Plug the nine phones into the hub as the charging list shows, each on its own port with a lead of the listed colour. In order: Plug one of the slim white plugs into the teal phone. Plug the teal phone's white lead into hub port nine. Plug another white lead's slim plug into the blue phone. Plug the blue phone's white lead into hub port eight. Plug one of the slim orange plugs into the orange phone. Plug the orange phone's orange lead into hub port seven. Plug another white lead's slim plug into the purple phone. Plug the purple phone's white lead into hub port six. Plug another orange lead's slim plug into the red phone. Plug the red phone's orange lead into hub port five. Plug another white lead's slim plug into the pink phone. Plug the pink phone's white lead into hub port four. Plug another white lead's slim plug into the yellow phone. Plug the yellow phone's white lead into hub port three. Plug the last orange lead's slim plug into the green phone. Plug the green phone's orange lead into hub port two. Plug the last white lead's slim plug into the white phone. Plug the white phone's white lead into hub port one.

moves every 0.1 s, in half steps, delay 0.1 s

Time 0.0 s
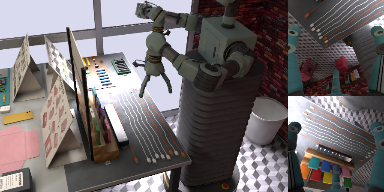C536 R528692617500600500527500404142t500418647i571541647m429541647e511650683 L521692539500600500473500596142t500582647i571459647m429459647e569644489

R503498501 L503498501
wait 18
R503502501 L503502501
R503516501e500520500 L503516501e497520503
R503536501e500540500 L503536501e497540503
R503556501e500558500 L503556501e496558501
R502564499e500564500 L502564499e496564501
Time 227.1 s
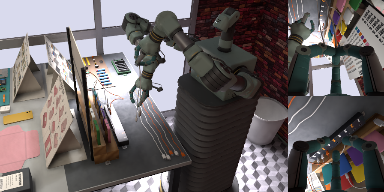C536 R503733564472593476430463439030t500477646i520512647m480512646e494651637 L502654529456588517458496409000t500506634i508495633m495497634e573634476

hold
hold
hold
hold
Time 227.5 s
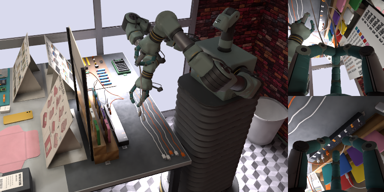C536 R503733564472593476430463439030t500477646i520512647m480512646e494651637 L502654529456588517458496409000t500506634i508495633m495497634e573634476

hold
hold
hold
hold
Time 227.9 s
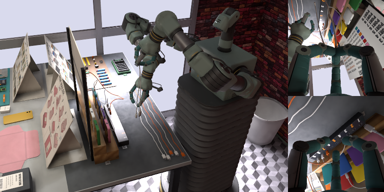C536 R503733564472593476430463439030t500477646i520512647m480512646e494651637 L502654529456588517458496409000t500506634i508495633m495497634e573634476

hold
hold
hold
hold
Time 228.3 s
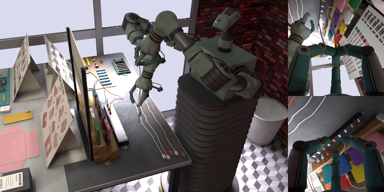C536 R503733564472593476430463439030t500477646i520512647m480512646e494651637 L502654529456588517458496409000t500506634i508495633m495497634e573634476

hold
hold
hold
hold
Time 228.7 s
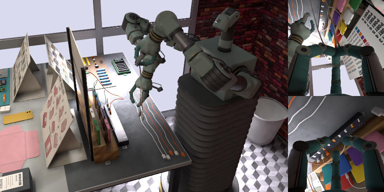C536 R503733564472593476430463439030t500477646i520512647m480512646e494651637 L502654529456588517458496409000t500506634i508495633m495497634e573634476

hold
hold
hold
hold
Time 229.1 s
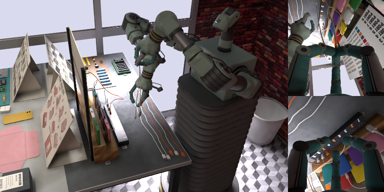C536 R503733564472593476430463439030t500477646i520512647m480512646e494651637 L502654529456588517458496409000t500506634i508495633m495497634e573634476

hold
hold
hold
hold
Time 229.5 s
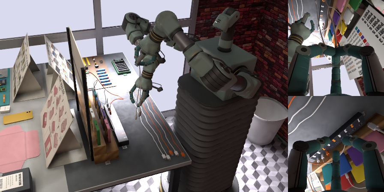C536 R503733564472593476430463439030t500477646i520512647m480512646e494651637 L502654529456588517458496409000t500506634i508495633m495497634e573634476

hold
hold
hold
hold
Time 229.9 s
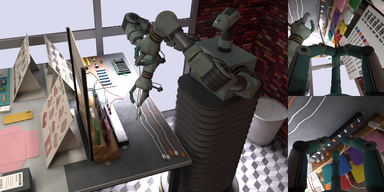C536 R503733564472593476430463439030t500477646i520512647m480512646e494651637 L502654529456588517458496409000t500506634i508495633m495497634e573634476

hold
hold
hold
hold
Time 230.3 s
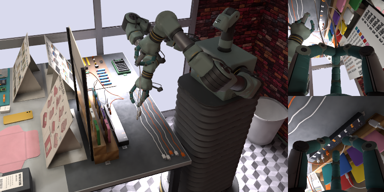C536 R503733564472593476430463439030t500477646i520512647m480512646e494651637 L502654529456588517458496409000t500506634i508495633m495497634e573634476

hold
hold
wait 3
R506496494500502500500
R514496483
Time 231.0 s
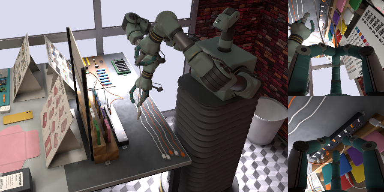C536 R503733564472593476430463439030t500477646i520512647m480512646e494651637 L502654529456588517458496409000t500506634i508495633m495497634e573634476

R523494466502504499500
R532492446501506497500
R542490424503510497500
R545490409503510495500
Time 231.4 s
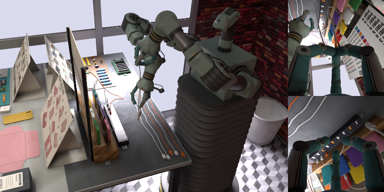C536 R506732558472593477428464441030t500477646i520512647m480512646e494648626 L502654529456588517458496409000t500506634i508495633m495497634e573634476

R530492409497508503500
R506496419491506513500
R483500438486504521500
R469502453484502522500
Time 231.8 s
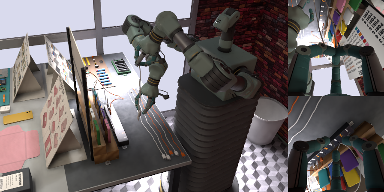C536 R510732546470593478426463444030t500477646i520512647m480512646e496646613 L503654529456588517458496409000t500506634i508495633m495497634e573634476

R468502470485500519500
R475500480488500514500
hold
R494498495
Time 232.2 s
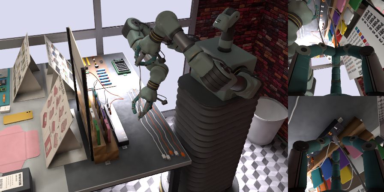C536 R505732539460587471430450448030t500477646i520512647m480512646e496649609 L502654529456588517458496409000t500506634i508495633m495497634e573634476

R499498498499500503500
hold
hold
hold
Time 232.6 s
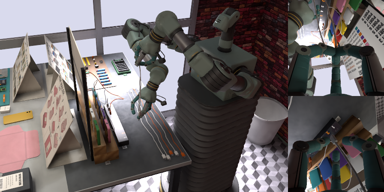C536 R504732538459586470431449449030t500477646i520512647m480512646e495649609 L503654529456588517458496409000t500506634i508495633m495497634e573634476

R504498499
R505498496t500504500i497498500m502498500
Rt500505500i496498500m503498500
Rt500505500i496497500
Rt500505500i496497500m503498500
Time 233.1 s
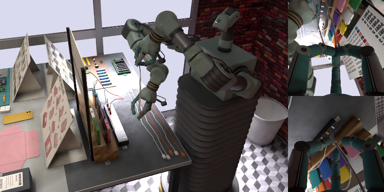C536 R504732538459586470431449449026t500480647i518511647m481511646e496649608 L502654529456588517458496409000t500506634i508495633m495497634e573634476

Rt500505500i496497500m503498500
Rt500505500i495498500m503498500
Rt500505500i495498500m504498500
Rt500505500i495498500
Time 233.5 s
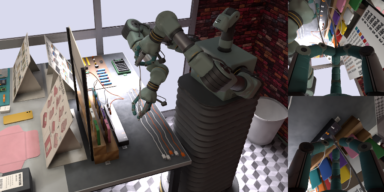C536 R504732538459586470431449449016t500486647i514507647m485509646e496649608 L503654529456588517458496409000t500506634i508495633m495497634e573634476

Rt500505500i495497500m504498500
Rt500505500i495497500
Rt500500499i500499499m504498500
Rt500498500m504498500
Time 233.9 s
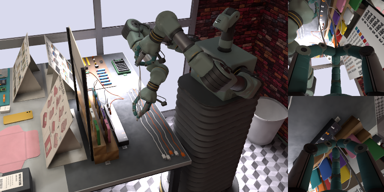C536 R504732538459586470431449449005t500492647i508505647m488507646e496649608 L503654529456588517458496409000t500506634i508495633m495497634e573634476

Rt500502499i496497498m502499499
Rt500506498i492496497m504498497
hold
hold
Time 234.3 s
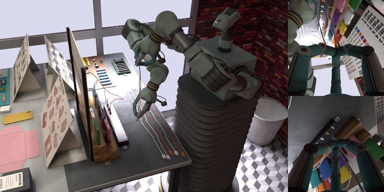C536 R504732538459586470431449449002t500494646i507504647m490505646e496649608 L503654529456588517458496409000t500506634i508495633m495497634e573634476

hold
R497494505500502500500 L502500499502496499500t500490493i488507491m512507490
R488490510501504497500t500504498i493496496m505498497 L499504498503492497500t500491493i489506492m510506491
R472480517501510496500m506497497 L494510495510482493500t500492494i490506493m510506492
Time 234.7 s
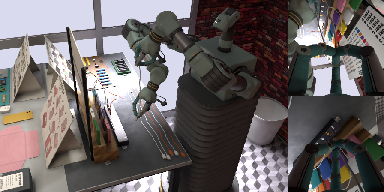C536 R504732538459586470431449449001t500494646i507504647m490505646e496649608 L502654529456588517459497409000t500506634i508495633m495497634e573634476

R454470527501514491500 L491516492515472489500m509505492
R435458539503522489500 L486524490522460485500i491505494m509505493
R415446549504528484500 L483530486526452482500
R396436555504534480500 L481536485529448479500t500493495
